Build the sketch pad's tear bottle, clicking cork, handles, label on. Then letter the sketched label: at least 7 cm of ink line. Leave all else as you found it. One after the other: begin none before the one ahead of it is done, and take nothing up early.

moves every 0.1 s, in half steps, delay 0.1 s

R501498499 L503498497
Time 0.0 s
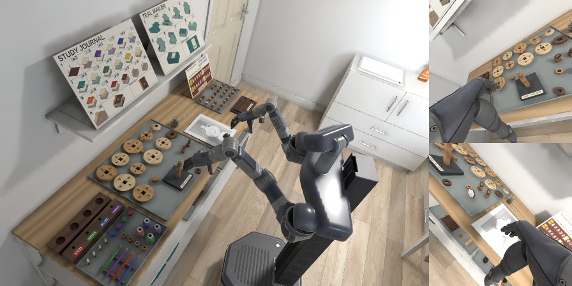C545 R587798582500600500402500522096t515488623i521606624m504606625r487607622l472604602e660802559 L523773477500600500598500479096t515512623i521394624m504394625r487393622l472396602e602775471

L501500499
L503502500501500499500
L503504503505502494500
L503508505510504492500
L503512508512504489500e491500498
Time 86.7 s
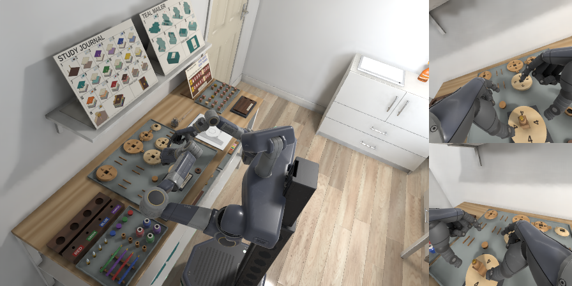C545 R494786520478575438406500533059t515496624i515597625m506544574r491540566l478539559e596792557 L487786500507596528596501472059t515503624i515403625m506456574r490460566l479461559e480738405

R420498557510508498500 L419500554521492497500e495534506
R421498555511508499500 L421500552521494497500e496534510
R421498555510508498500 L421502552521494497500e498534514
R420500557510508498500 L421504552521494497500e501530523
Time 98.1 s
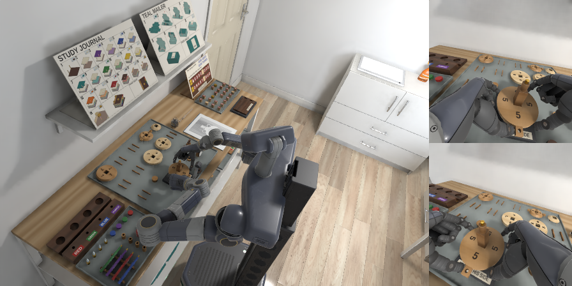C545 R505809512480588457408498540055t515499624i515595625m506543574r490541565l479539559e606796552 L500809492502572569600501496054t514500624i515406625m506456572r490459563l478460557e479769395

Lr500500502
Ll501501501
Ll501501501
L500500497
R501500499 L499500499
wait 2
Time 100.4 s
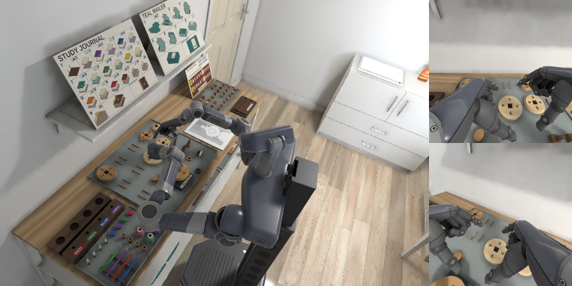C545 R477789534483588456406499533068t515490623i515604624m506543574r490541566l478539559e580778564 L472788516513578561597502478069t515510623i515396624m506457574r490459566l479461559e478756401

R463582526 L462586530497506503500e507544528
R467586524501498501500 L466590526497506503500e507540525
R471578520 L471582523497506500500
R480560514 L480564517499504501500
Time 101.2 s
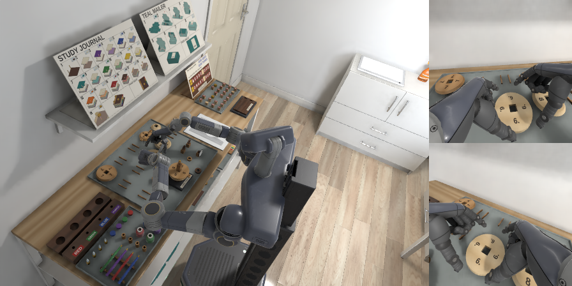C545 R466814543484588456405499531068t515490623i515604624m506543574r490541566l478539559e575790558 L460814526516581557596502471069t515510623i515396624m506457574r490459566l479461559e481769410

hold
hold
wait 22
R501512496 L501512499
R501526496e503508494 L500526500
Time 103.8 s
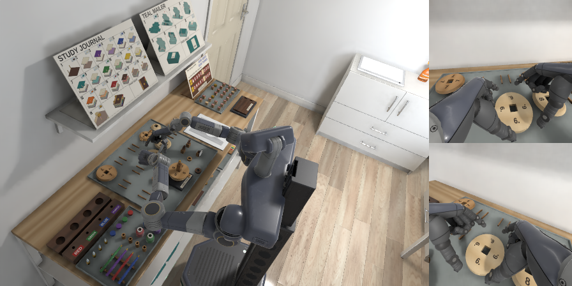C545 R466814543484588456405498531068t515490623i515604624m506543574r490541566l478539559e575790558 L461814526516581557596502471069t515510623i515396624m506457574r490459566l479461559e481769410

R500534497e504512493 L500534500
R501534499e502516491 L500534500
R503528497e501514493 L501530499
R501518496e500508494 L501518499
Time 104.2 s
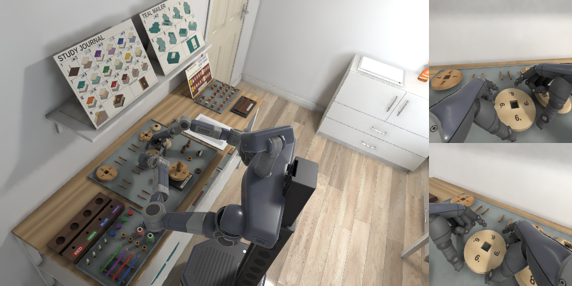C545 R466821543484588456405498531068t515490623i515604624m506543574r490541566l478539559e576793557 L460821526516581557596502471069t515510623i515396624m506457574r490459566l479461559e482772411

R501508499 L503508497
L503502497
hold
hold
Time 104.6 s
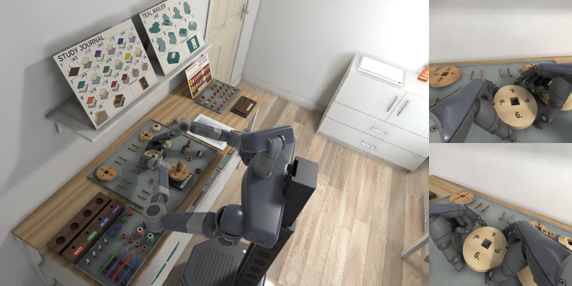C545 R466824542484588456405498531068t515490623i515604624m506543574r490541566l478539559e576794556 L460824526516581557596502471069t515510623i515396624m506457574r490459566l479461559e482774411

hold
hold
hold
Lt500499500
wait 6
Lt500499500
Lt500497500
Rt500509501i500490501 Lt500490502i500509501
Lt500491501
Ri500492501 Lt499491501
Rt500502501 Lt499497501i500502501
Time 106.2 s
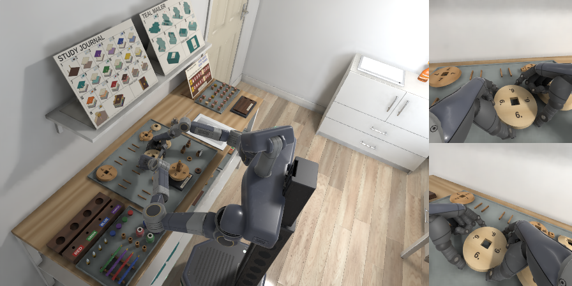C545 R466824543484588456405498531059t515496624i515597625m506543574r490541566l478539559e576794556 L460824526516581557596501471060t516505624i515403625m506457574r490459566l479461559e482774411

Rt501506501i501493501m500500498r500500498l501500499 Lt499493502i501506502m500500498r500500499l500500499
Rm500500497r500500497l501500497 Li501507502m500500497r500500497l500500497
Rt501507501m500500497 Lt499493501m500500497
Ri500493501m500500497r500500497 Lm500500497r500500497
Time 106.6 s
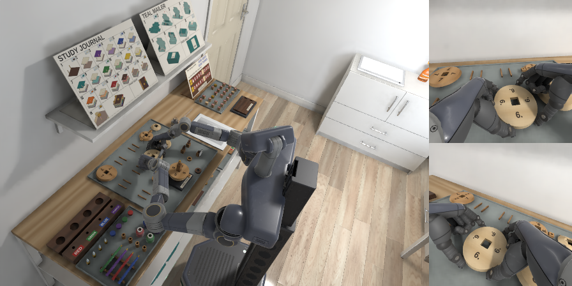C545 R466824543484588456405498531058t515496624i515596625m506543572r490541564l479539558e576794556 L460824526516581557596501471059t516504625i515404626m506456572r491459565l479461558e482774411

Rm500500497r500500497l500500498 Lm500500497r499500497l500499498
Rm500500497l500500498 Lm500500497l500499498
hold
R501498496m500501498r500501498l500501498 Lm500499498r500499498l500499498
R500498494 L501500501
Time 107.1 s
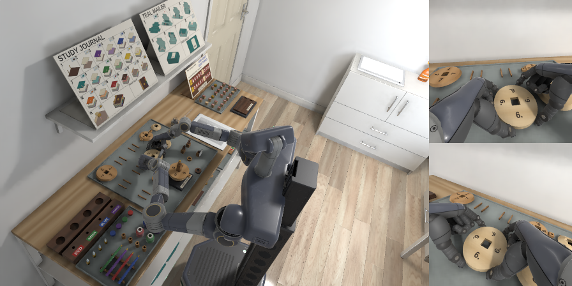C545 R466824543484588456405498531058t515497624i514596625m506544568r490540561l479539555e576794556 L460824526516581557596501471059t516504625i515404626m506456568r490459561l478460555e482774411

R500500494
hold
R500498494 L503498500
R500494494 L503496500
R501486496 L503486500
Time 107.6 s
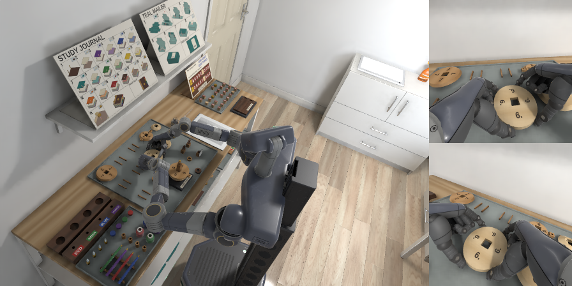C545 R466823542484588456405498531058t514496624i514596625m506545567r490541559l478540553e576794556 L460824526516581556596501471060t515504624i515404626m506455567r490459559l478459553e482774411

R503472494 L506472500t502493501
R511454488 L511452494e493474493
R520436478 L522434485e489466482
R528422472 L533422476e487460475
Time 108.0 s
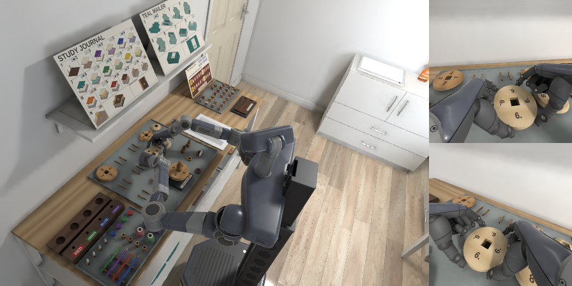C545 R467816541484588456405498531058t514497624i514596625m506545567r490541559l478540553e577792557 L461817525516581556596502471060t514504624i515404626m506455567r490459559l478459553e481771410

R536414465 L538414470e489460474
R539414462 L541412469e490454475
R539414462 L542412468e491454474
R540418461e511462518 L543416466e494458476
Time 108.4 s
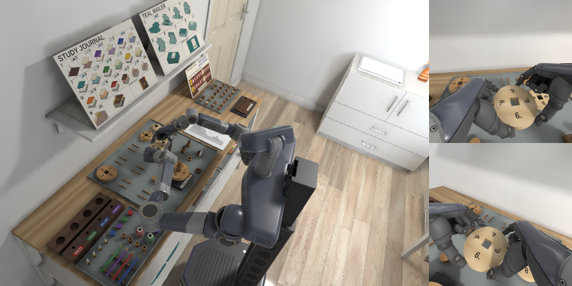C545 R474799535484589457405498532058t514497624i514596625m506545567r490541559l478540553e579785561 L469799519515581557596502471059t514504624i515404626m506455567r490459559l478459553e479762404

R545422459e514462515 L546424463t504493501i500505500e497462476
R550436453e515470511 L552436458e497466473
R557454446e520482507 L558452453e503474470
R563468441499500501500e526492504 L564468447e497480468
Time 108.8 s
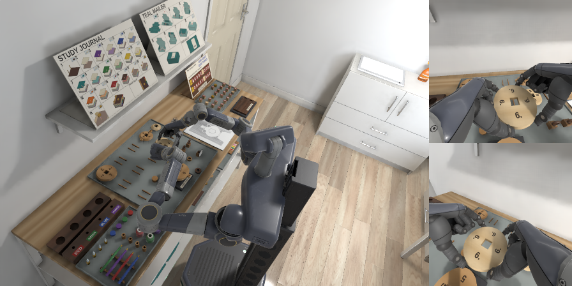C545 R484784526484589456405498532058t513497624i514596625m506545567r490541559l478540553e582778564 L479784510515581557596502471060t515504624i514404625m506455567r490459559l478459553e478753398

R570484437e531500501 L572482441e497488468
R569496438 L571496442e500494470
R561506444 L561508450e499504475
R545516459 L545518465e499506486
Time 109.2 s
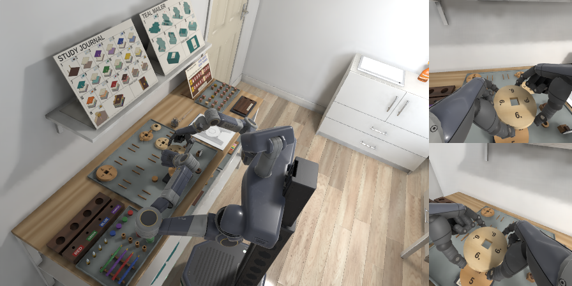C545 R498781514483588456405497532058t513497624i514596625m506545567r490541559l478540553e589777564 L493782498515581557596502471059t515504624i514403625m506455567r490459559l478459553e478750391

R523524478 L523524483
R507522490 L508520494
hold
L503500500
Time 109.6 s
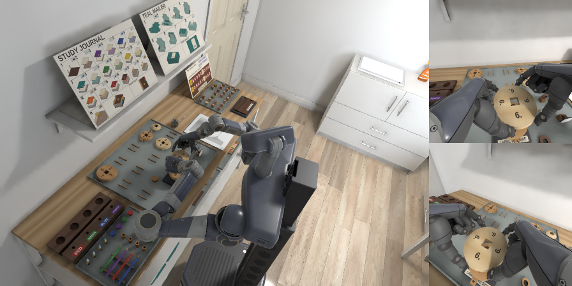C545 R502786511483588456405498532058t513497624i514596625m506545567r490541559l478540553e593781563 L497786495516581557596502471060t515504624i514403625m506455567r490459559l478459553e478752389

R503498494
hold
R503506494 L503506500501502499500
R504520496500500497500 L504520498503502497500
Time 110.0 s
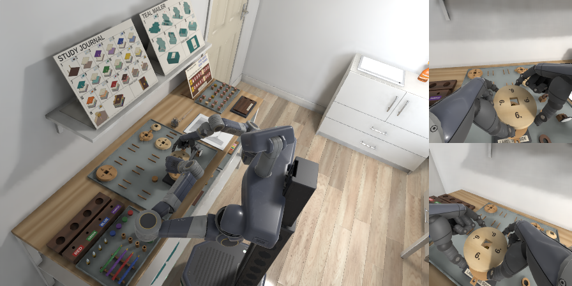C545 R503786511483588456405498532058t513497624i514596625m506545567r490541559l478540553e593781563 L497786495516581557596502471060t515504624i514403625m506455567r490459559l478459553e478752389

R505530494 L504530498
R503532494501500499500 L504532498501500499500
R503524494 L503524500
R501512496 L503512500
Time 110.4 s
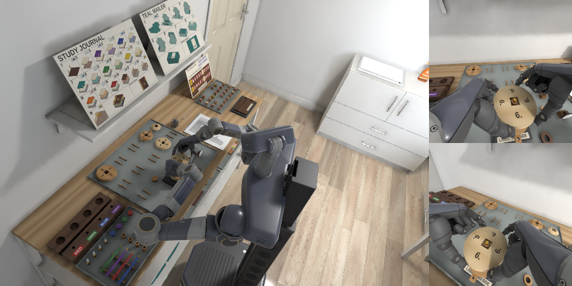C545 R503792510485589457405499532058t513497624i514596625m506545567r490541559l478540553e595785561 L498793495518580557595500470060t515504624i514403625m506455567r490459559l478459553e478757388

R501502496
hold
hold
R501506496 L501504501e500498503
R500514497499500501500 L501512501e502498507
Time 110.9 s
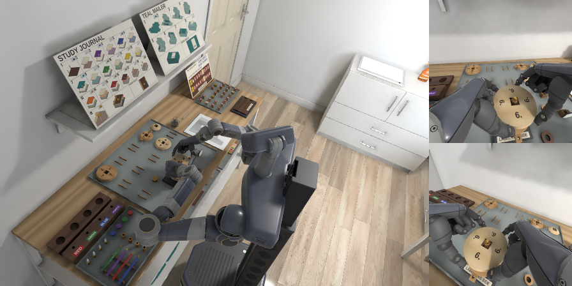C545 R503793510485589457405499532058t513497624i514596625m506545567r490541559l478540553e596786560 L498794495518580557595500470060t515504624i514403625m506455567r490459559l478459553e478758388

R500524497 L501522501499500501500
R501530496 L501528501
R501540496e519524482 L503538500
R501546496e522526479 L503544500
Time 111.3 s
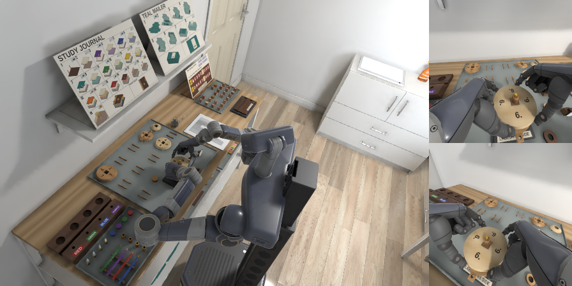C545 R503798511484588456405499532058t513497624i514596625m506545567r490541559l478540553e598790558 L498799495517581556595501470060t515504624i514403625m506455567r490459559l478459553e478760389

R501538496e516524482 L503538500
R501526496e508518488 L503526500
R501512496 L503514500
hold
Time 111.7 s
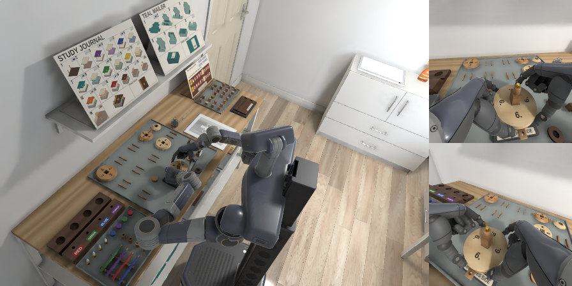C545 R503806511484588456405499532058t513497624i514596625m506545567r490541559l478540553e602795554 L498807495517581556595501470059t515504624i514403625m506455567r490459559l478459553e478765389

hold
Rt503504501i501494501 Lt501495501
Rt501501500i500498500 Lt500498500i500502500
Rt500499500i500501500 Lt500501500i500499500
Rt500498500i500502500 Lt501502500i500498500
Rt500497500i500504500 Lt501503500i500496500
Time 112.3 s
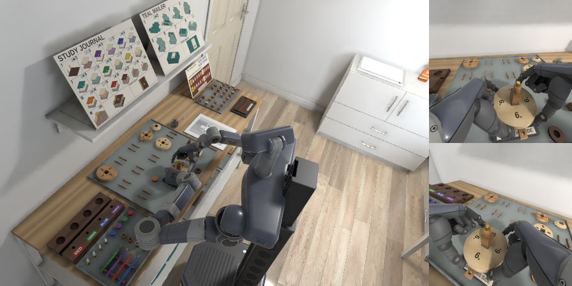C545 R503807510484588456405499532060t513496624i513597625m506545567r490541559l478540553e602795554 L498807495517581556595501470061t515505624i513402625m506455567r490459559l478459553e478765389

Rt500496500i500504500 Lt501504500i500496500
Rt501497500i501505500m500499503r500500502l500499502 Lt500503500i501496500m500501503r500500502l500500502
Ri501502500m500499505r500499505l501498503 Li501499500m500501505r500500503l500500503
Rm500500505l501498503 Lm500500505r500500504l501502505
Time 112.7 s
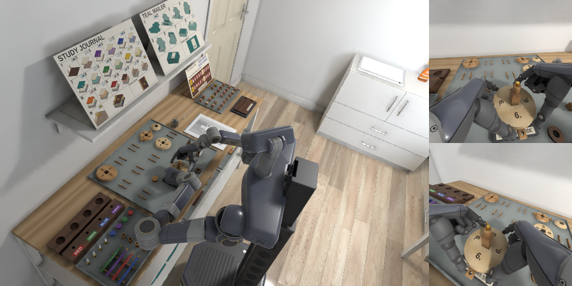C545 R503807510484588456405499532067t513491624i514603624m506544568r490541560l478540554e602795554 L498807495517581556595501470068t515510624i514397624m506456568r490459560l478459554e478765389

Rt501500500m500500504r500499504l501499503 Lt500499500m500500504l501502503
Ri501500500m500500503l500500502 Lm500500503r500500502l501501503
Rr500500502 Li501498499r500500502
Rl500500501
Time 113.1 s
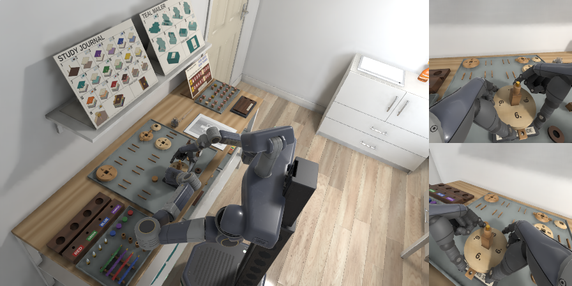C545 R503807510484588456405499532066t515491624i515602625m506544574r490540565l479538558e602795554 L498807495517581556595501470065t516508624i515400626m506456574r490459564l479461559e478765389

Rl500500501
L501498499i500496499r500501501
R501496499l500501501 L501496499
R501482499 L501480499r500501501
R500460497 L501460499
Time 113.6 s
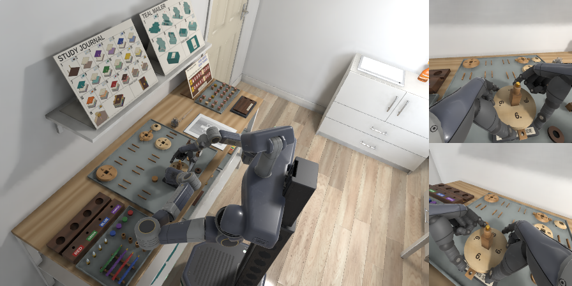C545 R503806510484588456405499532066t515491624i515603625m506544574r490540566l479539559e602795554 L498807495517581556595501470066t515509624i515398625m506456574r490460566l479461559e478765389

R501434496 L501434499i500501500e496458502
R500414497 L500414497i500501500e496446499
R494408497501498501500 L501406493
R483416495504496501500 L499414486
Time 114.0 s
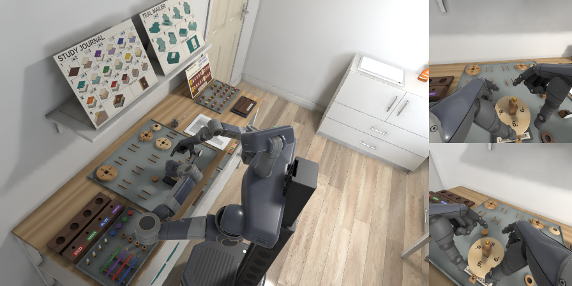C545 R503791510484589456405499532067t515491624i515603625m506544574r490540566l479539560e596786560 L497791495517581556595501470066t515508624i515399625m506456574r490460566l479461559e478757389

R451444491507490501500e426438525 L491442471496500502500e501460474
R420472487513484501500e410448513 L485470454493500502500e510468456
R403492485516480501500e402460501 L480486444492500503500e510484444
R397502486517480502500e406470491 L480492442492500503500e511492443
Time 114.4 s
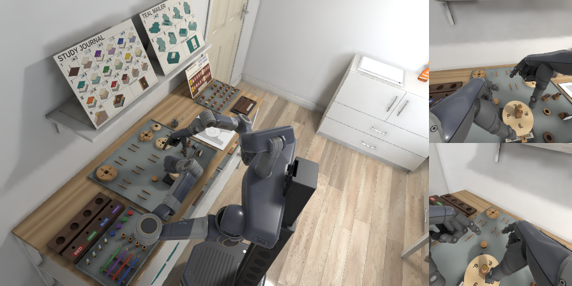C545 R490781509488591462403496523067t515491624i515603625m506544574r490540566l479539560e580773565 L495780488516583553595501470066t515509624i515398625m506456574r490460566l479461559e479748384

R399512487516482503500e413478484 L483494441490502502500e513494444
R403522488516482503500e419486476 L484496443490502502500e517496442
R406534488516482503500e425494473 L486498447492502503500e517498445
R407542489517482505500 L484498448493500502500e520498451
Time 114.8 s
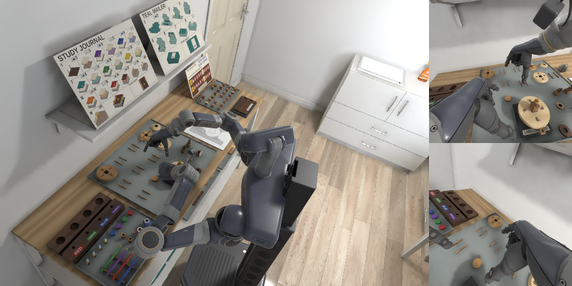C545 R468784507492595471400494508067t515491624i515603625m506544574r490540566l479539560e560767562 L491780475515587547595501469066t515509624i515398625m506456574r490460566l479461559e481747371

R410550489516482503500 L483498450493500502500
R412554491517484502500 L483498450492500503500
R412556491517484502500 L484498448490500502500
R412556491516482503500 L484498448490502502500
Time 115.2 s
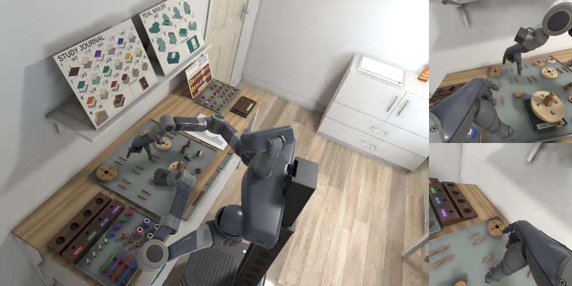C545 R447795505494598482400493493067t515491624i515603625m506544574r490540566l479539560e545767554 L487779464513590542595501469066t515508624i515398625m506456574r490460566l479461559e486747360

R412556491516482503500e436504443 L485500451492502503500e526502453
R412556491516484503500e436500434 L485498451493500502500e529500456
R416554492516484503500e436502424 L486498453493500502500e529502459
R423550493513486504500e442504418 L486500455493500502500
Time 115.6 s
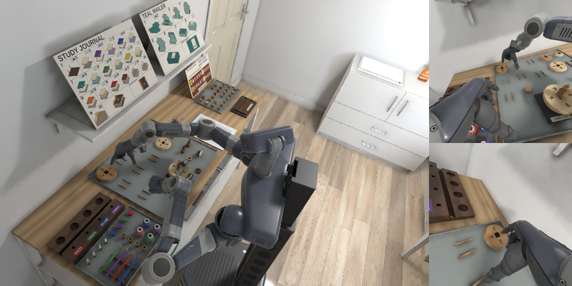C545 R428806503495600492402493479067t515491624i515603625m506544574r490540566l479539560e530768541 L483779453512592536595500469066t515508624i515398625m506456574r490460566l479461559e492747350

R442538496510488504500e456502429 L490498467493500502500
R463528499509492502500 L495498479
R485514502 L500498492
hold
